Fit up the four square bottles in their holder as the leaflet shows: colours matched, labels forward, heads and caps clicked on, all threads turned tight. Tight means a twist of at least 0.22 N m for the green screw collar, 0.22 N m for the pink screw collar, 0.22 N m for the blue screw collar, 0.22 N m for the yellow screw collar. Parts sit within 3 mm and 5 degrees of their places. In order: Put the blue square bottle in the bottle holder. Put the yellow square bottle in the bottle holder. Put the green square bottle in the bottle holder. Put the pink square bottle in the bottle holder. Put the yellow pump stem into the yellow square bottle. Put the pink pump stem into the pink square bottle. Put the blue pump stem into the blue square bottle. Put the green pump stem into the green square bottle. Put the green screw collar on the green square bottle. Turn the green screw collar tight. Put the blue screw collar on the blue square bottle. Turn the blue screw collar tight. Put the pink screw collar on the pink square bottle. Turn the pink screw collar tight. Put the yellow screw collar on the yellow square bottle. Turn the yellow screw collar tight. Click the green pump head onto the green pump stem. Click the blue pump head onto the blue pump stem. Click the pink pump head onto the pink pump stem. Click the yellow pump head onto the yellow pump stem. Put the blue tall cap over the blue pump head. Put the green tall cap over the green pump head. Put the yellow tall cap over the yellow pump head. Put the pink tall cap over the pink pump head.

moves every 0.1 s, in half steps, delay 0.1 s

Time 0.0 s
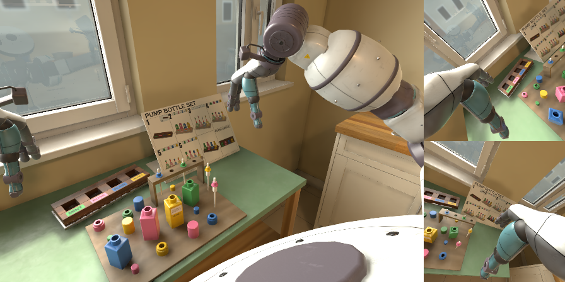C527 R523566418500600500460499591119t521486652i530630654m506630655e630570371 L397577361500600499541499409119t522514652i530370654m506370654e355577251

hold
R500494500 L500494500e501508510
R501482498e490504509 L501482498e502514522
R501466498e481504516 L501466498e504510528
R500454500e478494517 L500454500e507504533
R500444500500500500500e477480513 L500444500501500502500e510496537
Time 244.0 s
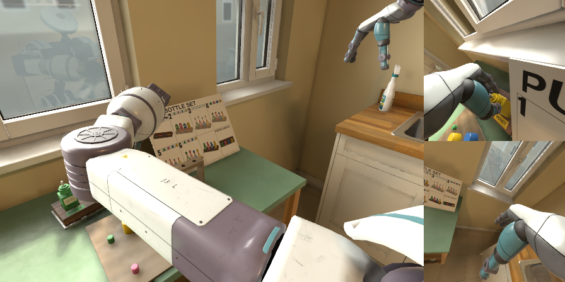C527 R625538459500600500475500597119t521486652i530630654m506630655e715554400 L417623455495600496598506517023t523464653i534420654m508420654e446563345

L497500497501600498500
L499500496501582498500e457504412
L498498499503560497500
L498498501503534497500
L498500501
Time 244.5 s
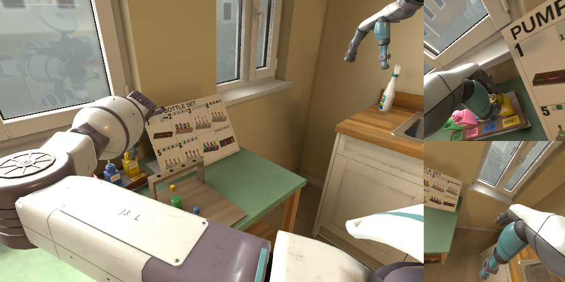C527 R624537459500600500475500597119t521486652i530630654m506630655e716553400 L417623454495600499583504444023t522464653i535421655m508421654e434563323

hold
hold
hold
L500500500500516500500
L499500498500536500500
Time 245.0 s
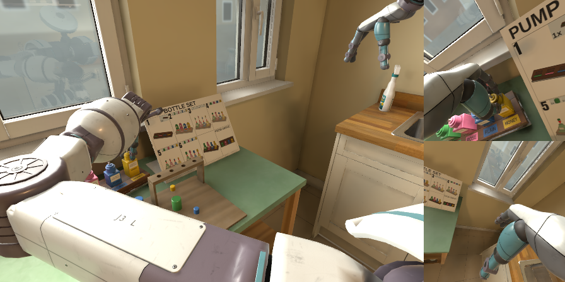C527 R625537459500600500475500597119t521486652i530630654m506630655e716553400 L417623454496600501579503439023t522464653i535421655m508421654e433564321

L499500496500556500500
L499500496500570500500e485504461
L497498497500574500500
L495498497500572500500
L496498499501562498500
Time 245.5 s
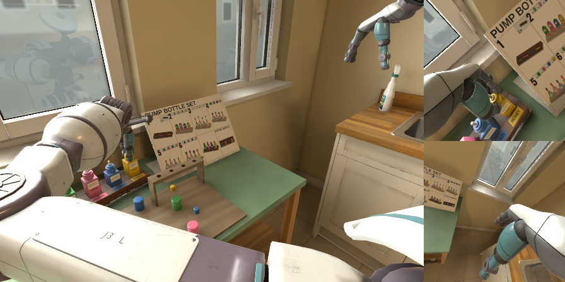C527 R625537459500600500475500597119t521486652i530630654m506630655e715553400 L417623454497600501535502406023t523464653i535421655m508421654e430565314

L498498499501550498500
L498500499499538498500
L498498501500530500500t499467488i496518494
L498498501500524500500e503500512
L498500501500522500500
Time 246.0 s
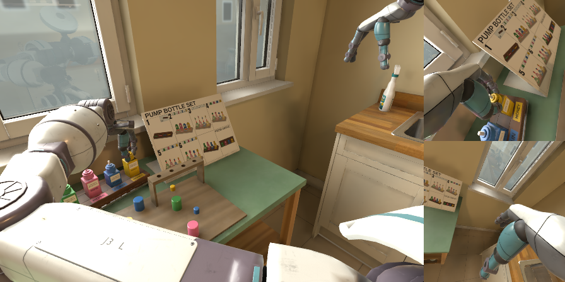C527 R625537459500600500475500597119t521486652i530630654m506630655e715553400 L417623454498600503498503400023t525464653i534420655m508422654e430568314

L500500500500522500500
L500500500500522500500t496467487m501514494
L498500501500522500500
L498500501499522498500
L500500500499522498500t495467487i497520493m500513494
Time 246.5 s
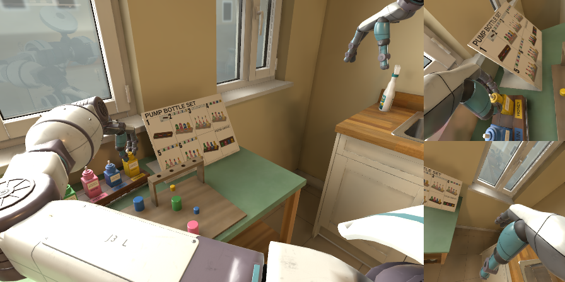C527 R624537459500600500475500597119t521486652i530630654m506630655e715553400 L416623454499600503480503402023t525464653i534419655m509423654e431569316

L502500499500522500500
L502500499500522500500
L502500499500522500500
Lt494468488
L504500499498508501500
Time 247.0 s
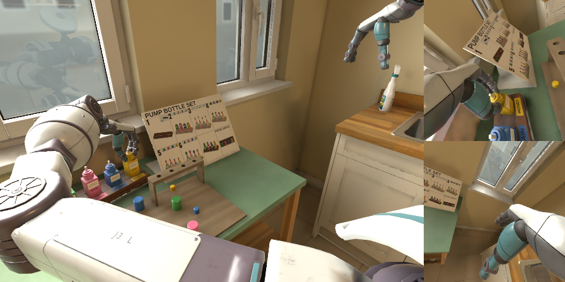C527 R624537459500600500475500597119t521486652i530630654m506630655e715553400 L416623454500600504463504407022t526464653i534418655m509423654e433572320

hold
hold
Lt496474491i498517494m500509496
L504498499498506501500t497490497i499507498m500504498
Lt500501500i499500500m500499500
Li500499500
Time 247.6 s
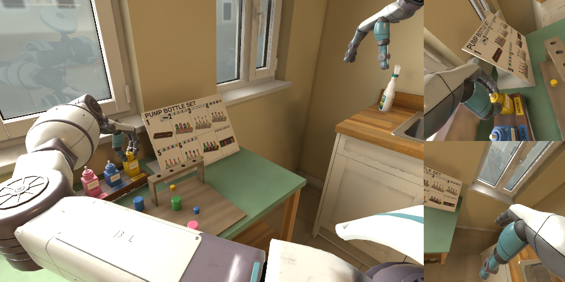C527 R624537459500600500475500597119t521486652i530630654m506630655e715553400 L416623454500600503461503408024t527465653i534418655m509424653e433572321

Lt499500500m500498500
Lt499500500i500499500
L498496501t499502500i500498500m500497500
L498490501t498506500i500495500m500491501
L500476500t496509500i500493500m500488501
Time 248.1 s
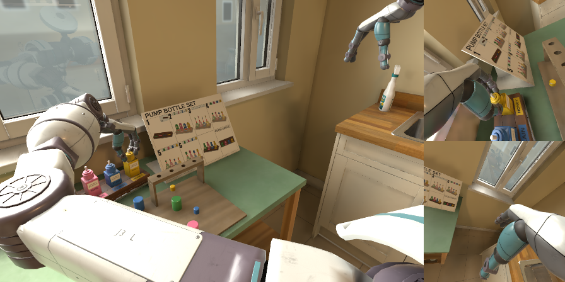C527 R625537459500600500475500597119t521486652i530630654m506630655e715553400 L417622454500600503460502408030t526468653i534414655m509420654e433571322

L501464496500496500500t496505500i500496500m500492501e496478493
L501444481500492500500i500499499
L501432460502488499500
L505448430502480499500
L506482403501474498500
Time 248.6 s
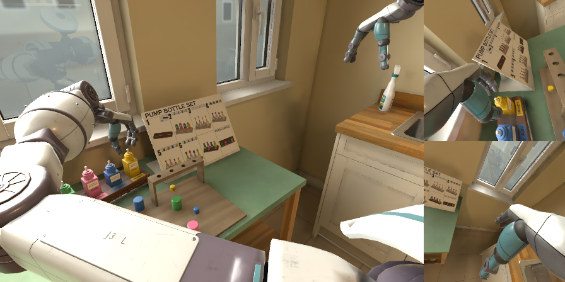C527 R625537460500600500475500597119t521486652i530630654m506630655e715553400 L417610449500600503466503406044t522474653i534410654m509410655e431567317

L507510392501472498500e468500364
L505528393501472498500e477502372
L509538398499472498500e485502380
L509544398499472498500
L508544400499472498500
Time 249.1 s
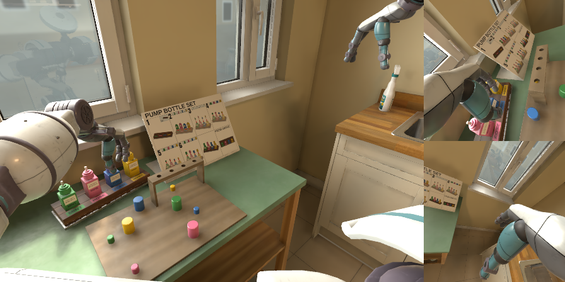C527 R625537459500600500475500597119t521486652i530630654m506630655e715553400 L419615422499600504492504400044t522474653i534410654m509410655e424566284

L505544399501472498500
L507546398502474499500
L508546400500474500500
L508550402499474498500
L507554407499474498500
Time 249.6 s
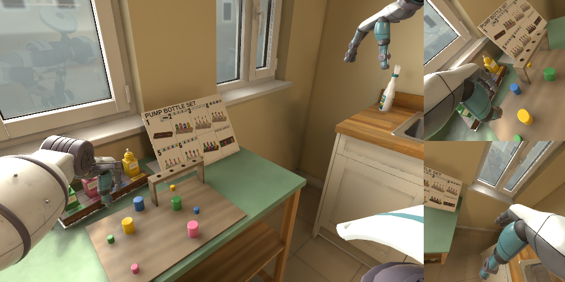C527 R625537459500600500475500597119t521486652i530630654m506630655e715553400 L421626395498600505517505402044t522474653i534410654m509410655e426567255

L506558417500478500500e518500422
L506560432500482500500e515504442
L504552455500488500500
L502542479
L500528494498498499500
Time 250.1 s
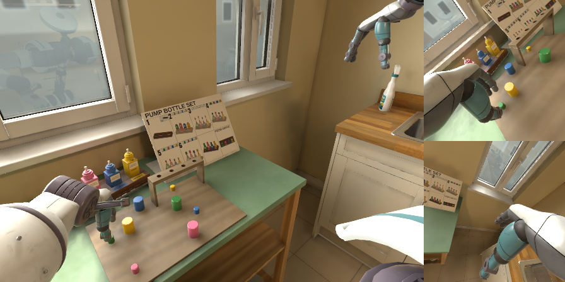C527 R625537459500600500475500597119t521486652i530630654m506630655e715553400 L423640378497600506533506406044t522474653i534410654m509410655e431567237

hold
L501500502500500500500
hold
hold
L499502498t500498500i500501500m500502500
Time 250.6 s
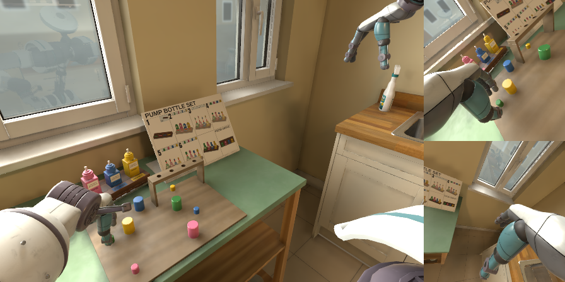C527 R625537459500600500475500597119t521486652i530630654m506630655e715553400 L423643378497600505534506406044t522474653i534410654m509410655e431567237

L498506499t500494500i500504500m500505500
L499518498m500505500
L500528500t500495500i500504500m500506500
L500532500t500496500i500504500m500506500
L500526500t499497500i500504500m500506500
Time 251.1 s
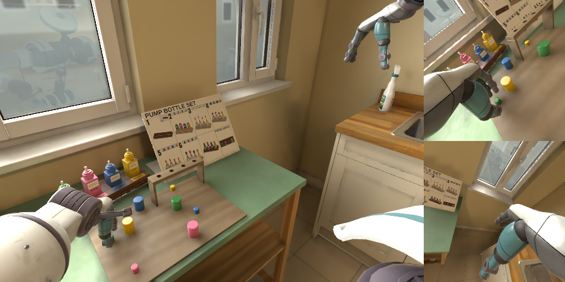C527 R625537459500600500475500597119t521486652i530630654m506630655e715553400 L423647377497600505534506406032t522468653i534415654m509417655e431567237

L499516498t499496500i500504500m500506499
Lt500496500i500504500m500506500
Lt500496500i500504500m500505500
Lt500496500i500504500m500505500
Lt500495500i500504500m500505500
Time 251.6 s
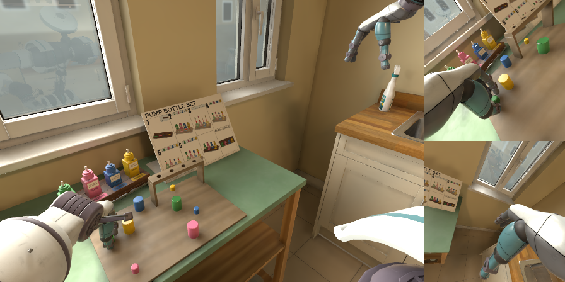C527 R625537459500600500475500597119t521486652i530630654m506630655e715553400 L423649377497600505534505406020t522464653i534421654m509426655e430567238

Lt500494500i500504500m500505500
Lt500493500i500504501m500505500
Lt500493499i500504500m500505499
Lt500497499i500506500m500504500
Lt500493498i499503499m500502499
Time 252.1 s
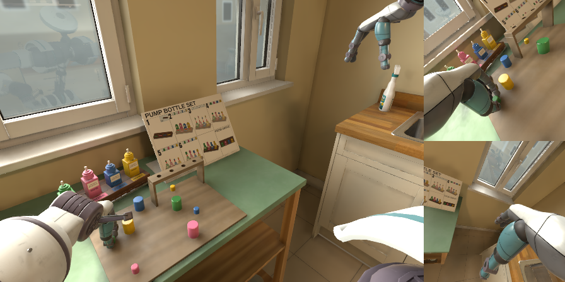C527 R625537459500600500475500597119t521486652i530630654m506630655e715553400 L423649377498600505534505406010t522460654i534426655m509433655e430567238

Lt501486496i498505498m500504498
Lt502479494i498508497m500506496
L498500501t502478493i498509496m499507496
L499494502i498511496
L499480502i497513496
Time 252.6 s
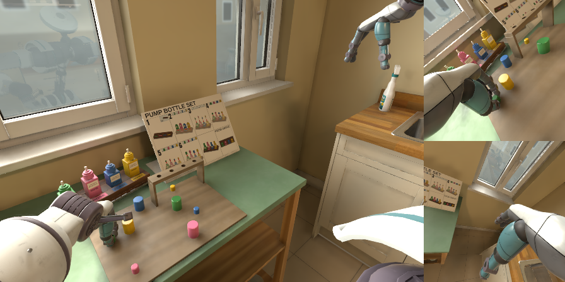C527 R625537459500600500475500597119t521486652i530630654m506630655e715553400 L423649377497600505534505406004t522455653i534425655m508437652e430567238

L497464503t502483495i497515495m500501500
L484444511
L469430521
L451426534500498500500
L438432544
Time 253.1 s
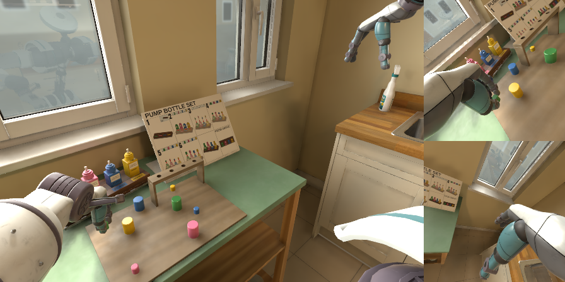C527 R625537459500600500475500597119t521486652i530630654m506630655e715553400 L418636380497600505534506406002t521454653i534424655m508438652e430566238

L429438551
L425442552
L423448553500498500500t503484494i497516494
L422454555
L422456557501498502500
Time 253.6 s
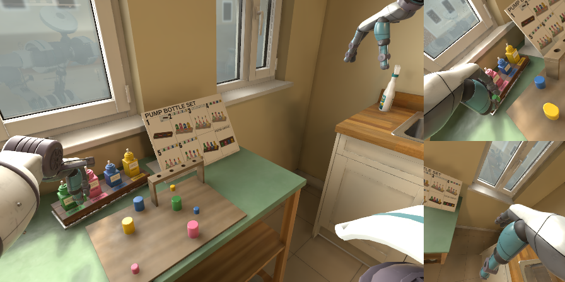C527 R625537459500600500475500597119t521486652i530630654m506630655e715553400 L399621393498600505535505406002t520454653i535424655m508439652e427567251

L422458555m501500501
L425462552e492494569
L434472545501498502500e493490564
L451490534
L470510519
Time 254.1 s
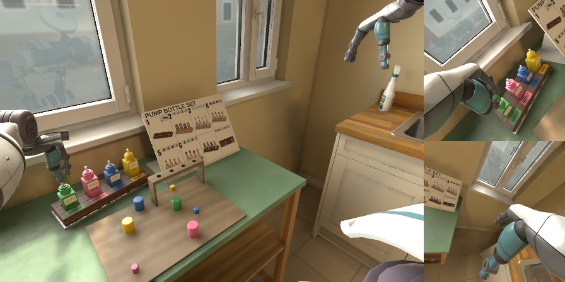C527 R625537459500600500475500597119t521486652i530630654m506630655e715553400 L380612407498600505535505407002t521454653i535425655m509439652e424566269

L488512508
L496506501
Lt504484495m500498501
hold
hold
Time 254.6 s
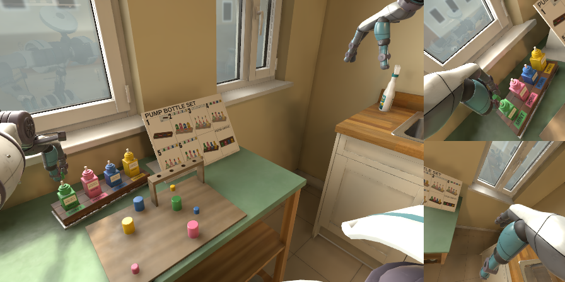C527 R625537459500600500475500597119t521486652i530630654m506630655e715553400 L378613408497600505536506407002t521454653i535425655m508439652e424566273

hold
Re495508505 L498504499e499514498
L496508495498500501500
L496512495
L500508500
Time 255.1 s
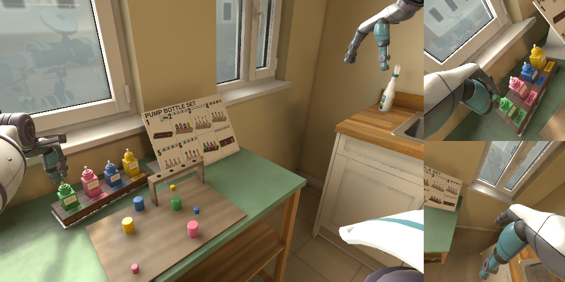C527 R625538459500600500475500597119t521486652i530630654m506630655e715555401 L377615408497600504536505407002t521454653i535424655m508439652e424568273

L502516499
L500514500
L498516501
L498520501
L500522500
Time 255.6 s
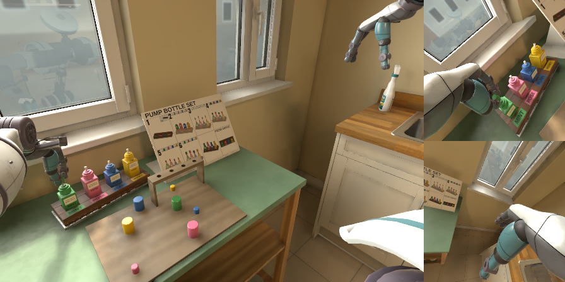C527 R625537459500600500475500597119t521486652i530630654m506630655e715554401 L377617408497600504536505407002t521454653i535425655m508439652e424569273

L500524500m501497502
L498524501
L499518502
L501506502
L501500502
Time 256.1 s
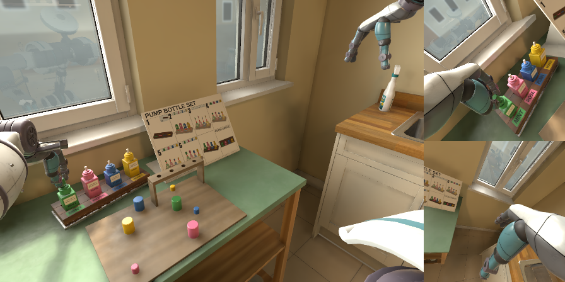C527 R625537459500600500475500597119t521486652i530630654m506630655e715554401 L377618407497600505536505407002t521454653i535424655m509439652e424569272

L499492502
L498488501
L500490500
hold
hold
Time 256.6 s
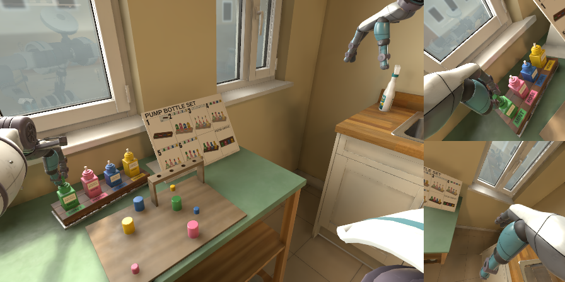C527 R625537459500600500475500597119t521486652i530630654m506630655e715554401 L377617408497600504536505407002t521454653i535424655m509438653e424569273

hold
L500508500500502500500t503488496i497513496
L500514500t501496499i499504499m500499501
L500512500500502500500t500501500i500499500m500499500
hold
